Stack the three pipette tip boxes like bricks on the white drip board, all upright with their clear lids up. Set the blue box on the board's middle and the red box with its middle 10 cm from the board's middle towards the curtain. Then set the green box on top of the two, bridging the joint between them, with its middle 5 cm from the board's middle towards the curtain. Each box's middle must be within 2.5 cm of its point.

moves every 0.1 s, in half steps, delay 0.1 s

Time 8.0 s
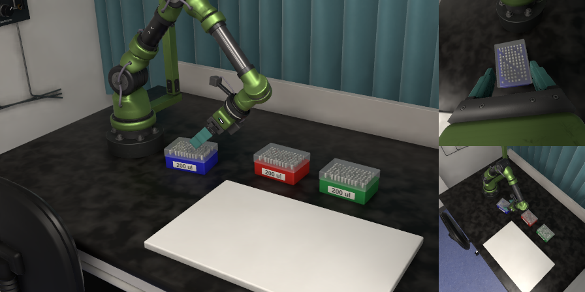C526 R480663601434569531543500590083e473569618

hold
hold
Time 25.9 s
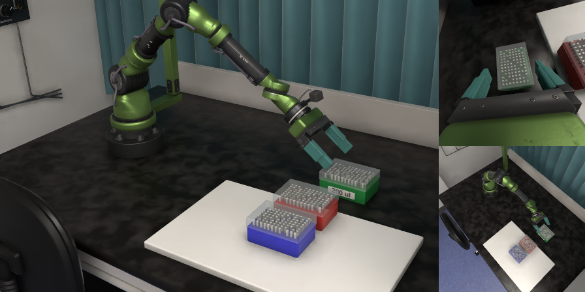C526 R566663564563562453440500420094e472576602

hold
R503510497
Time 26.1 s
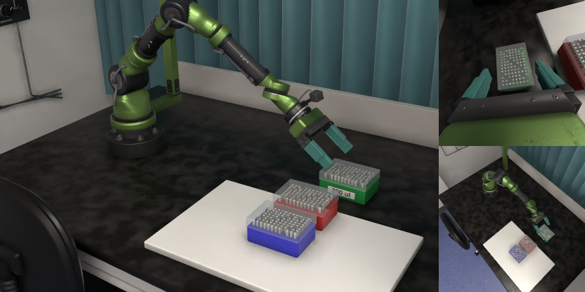C526 R566663564563562453440500420094e472576602

R508520490
R515532486
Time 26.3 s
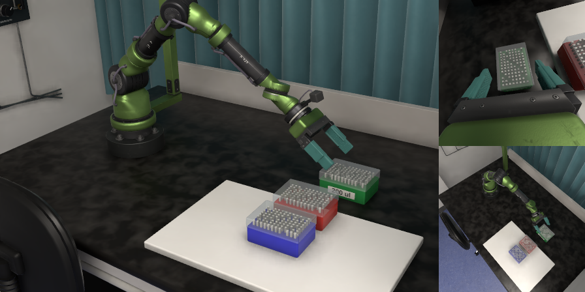C526 R566664564563562453440500420094e472577601

R521540482
R525546481
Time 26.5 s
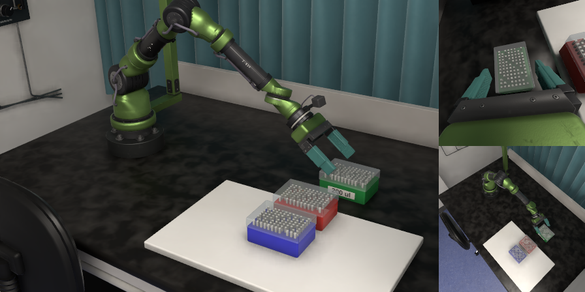C526 R567667562563562453440500420094e474580600

R525546481
R519534487
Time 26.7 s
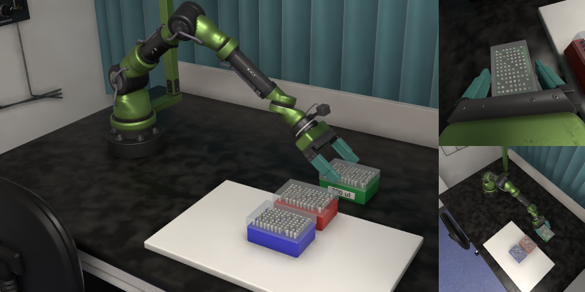C526 R570672560563562453440500420094e477584598

R511522491500500500481
R506512496
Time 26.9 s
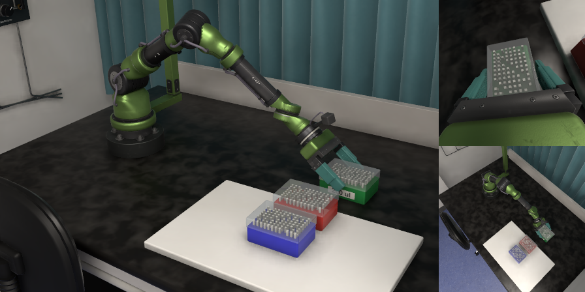C526 R572676559563562453440500420094e479588596

R503506499
hold
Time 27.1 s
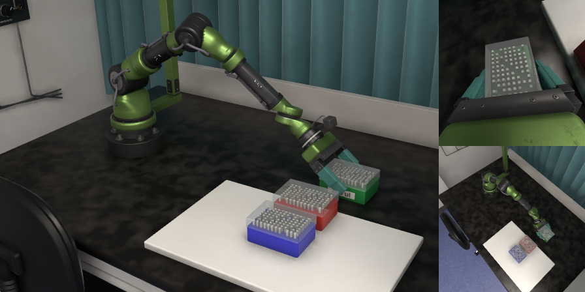C526 R573678558563562453440500420094e480590596

hold
R500500500
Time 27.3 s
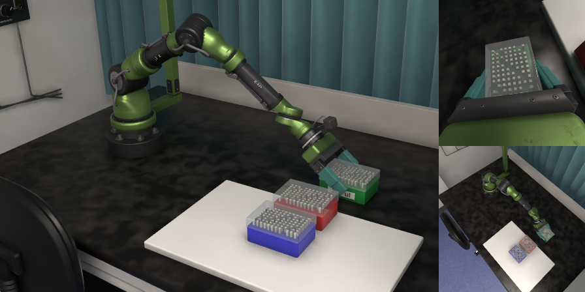C526 R573678558563562453440500420089e480590596

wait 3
R500482500
R499462497
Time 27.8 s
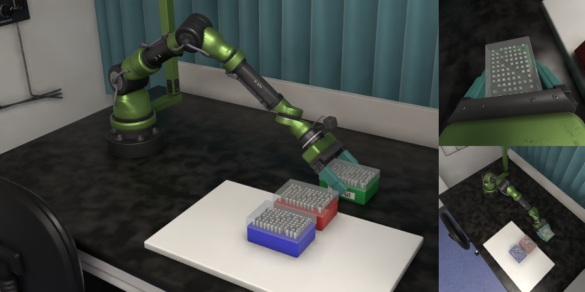C526 R573678558563562453440500420088e480590596

R494438492
R487422483
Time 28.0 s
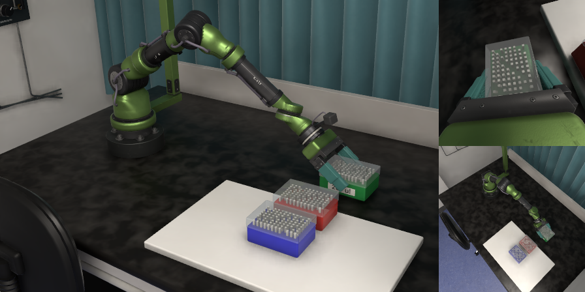C526 R573674558563562453440500420088e479587597

R473418468500498500500
R459426453e453454508
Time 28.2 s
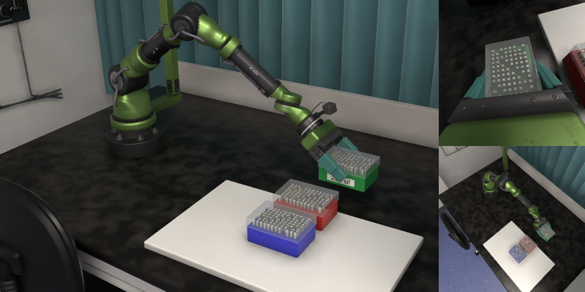C526 R571663555563562453441500420088e475579601

R446440440500498500500e452464499
R440454432
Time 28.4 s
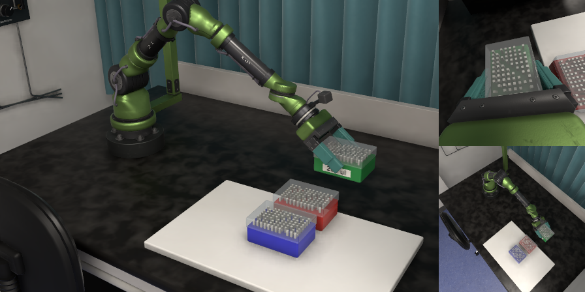C526 R567658551563562453441500419088e472577601

R436468426500498500500
R434476426
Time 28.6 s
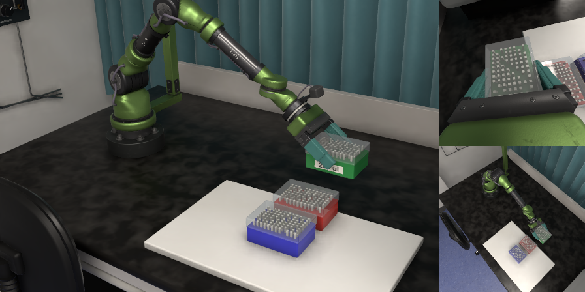C526 R561652544564562454442500419088e467574601

R432482425500498500500
R432488423
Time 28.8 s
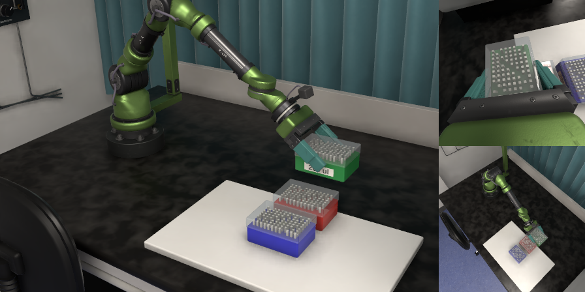C526 R554650536564562455442500418088e464572601

R434494424
R437498429500498500500
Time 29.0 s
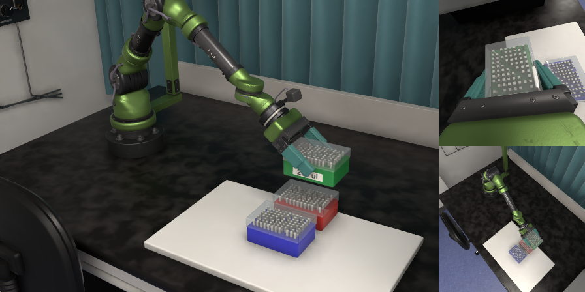C526 R547648528565562455443500418088e462572599

R448504441
R463510459
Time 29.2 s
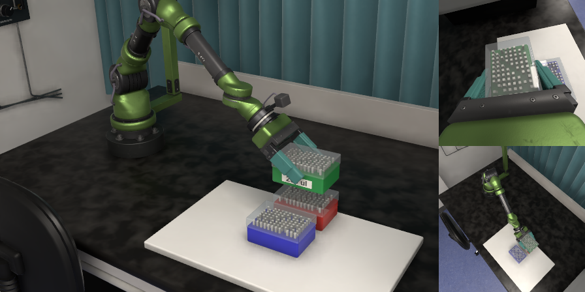C526 R540648520565562456443500418088e459572596

R482512477
R492510491
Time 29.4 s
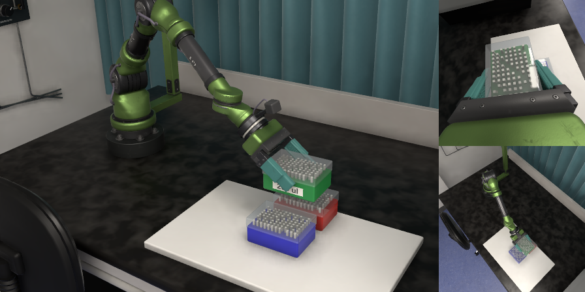C526 R535650515565562456444500417088e457574593

hold
hold
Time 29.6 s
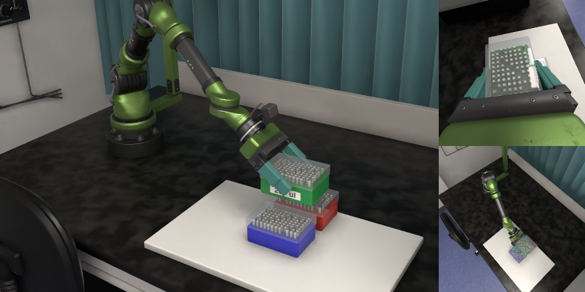C526 R535650514565562456444500417088e457574592

R500500500
hold
R500502500
R500510500
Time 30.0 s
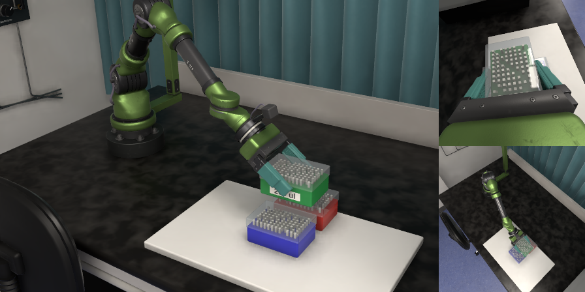C526 R535651514565562456444500417088e457574592

R497518501
R497526501
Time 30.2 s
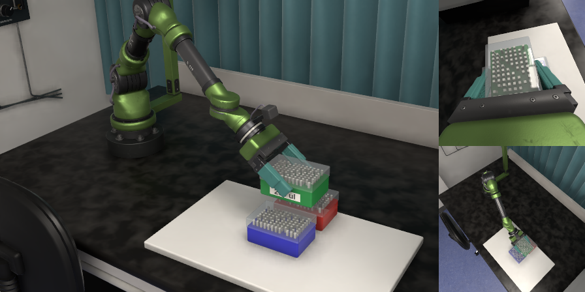C526 R535652514565562456444500417088e457575591

R500530500
R500526500
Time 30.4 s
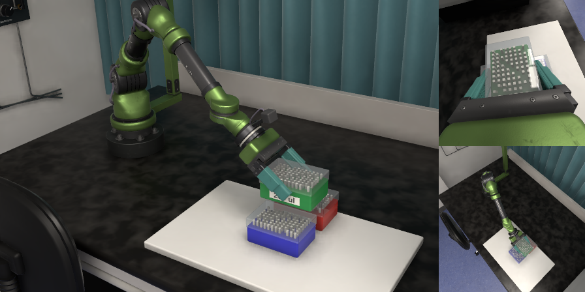C526 R534654514565562456444500417088e455576590

R500516500500500500510
R500508500
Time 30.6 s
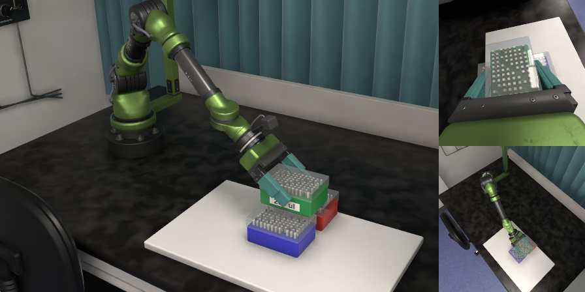C526 R534657514565562456444500417088e454577587

hold
hold
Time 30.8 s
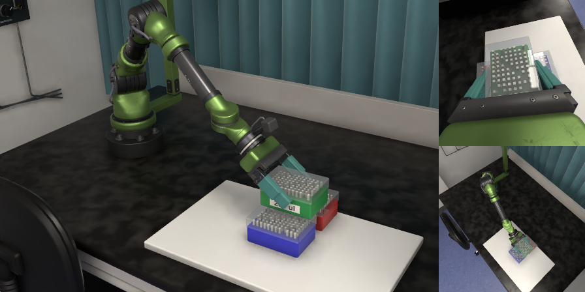C526 R535658514565562456444500417088e454578587

hold
hold
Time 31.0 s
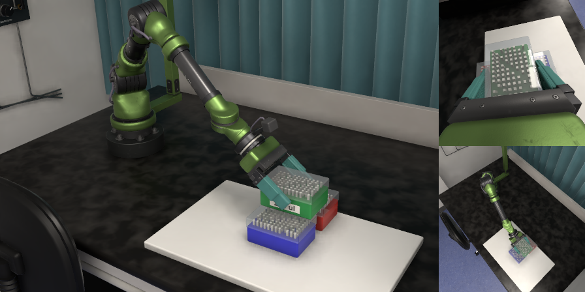C526 R534658514565562456444500417094e454578587

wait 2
R492490506
R481474513
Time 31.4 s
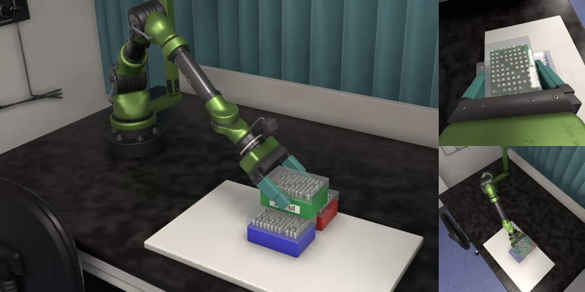C526 R534658515565562456444500417094e454577587

R468454521
R458442531
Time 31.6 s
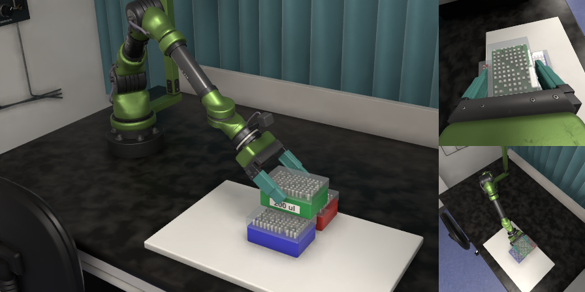C526 R532654516565562456444500417094e453576589

R450432536
R446426537
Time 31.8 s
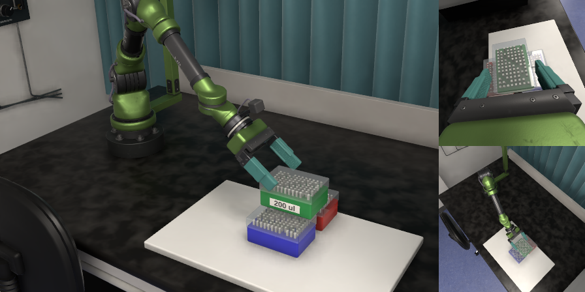C526 R527648520565562456444500417094e450570594

R448428538
R453436535500500500500
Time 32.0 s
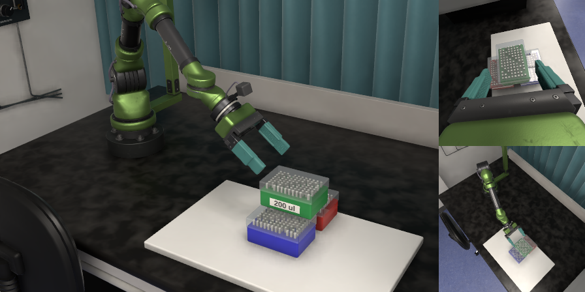C526 R521639523565561455443500418094e447564601

R464450526
R475466517
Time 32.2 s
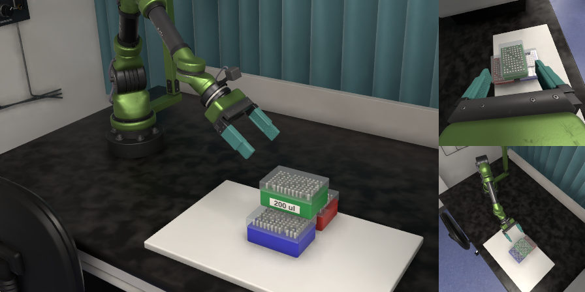C526 R515632527565561455443500418094e442559611

R489484509
hold
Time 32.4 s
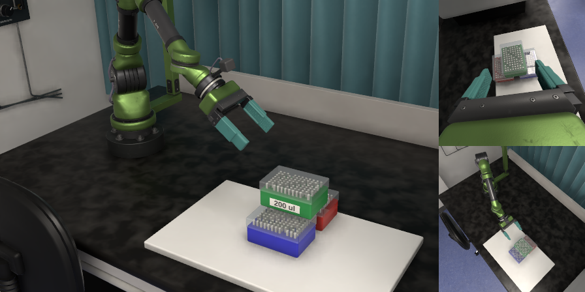C526 R514630528565561455443500418094e442558613

R500500500
hold
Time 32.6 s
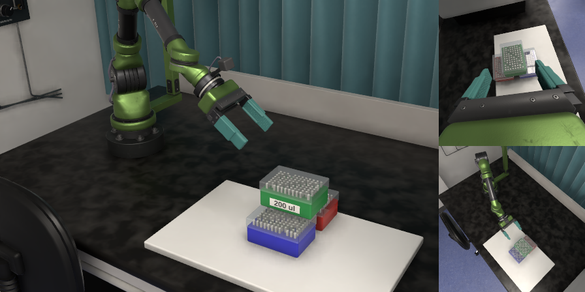C526 R514630528565561455444500417094e441558613

hold
hold
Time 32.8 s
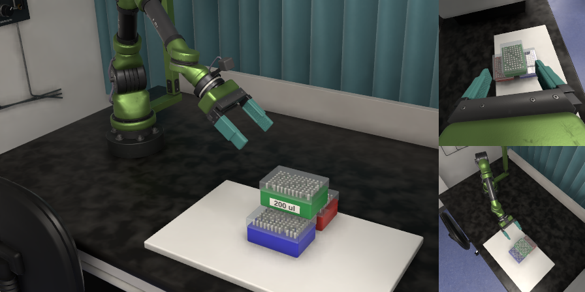C526 R514630529565561455444500417094e442558613

hold
hold
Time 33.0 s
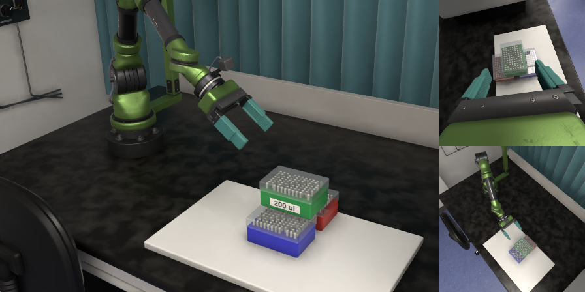C526 R514630529565561455444500417094e442558613

hold
hold
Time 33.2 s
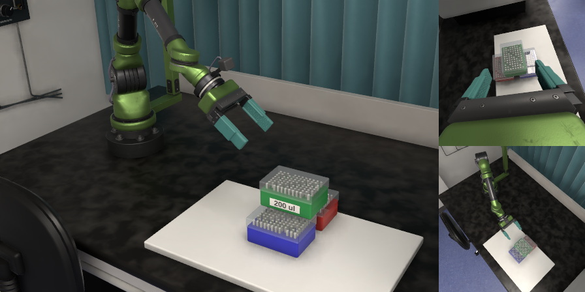C526 R514630529565561455444500417094e442558613

done
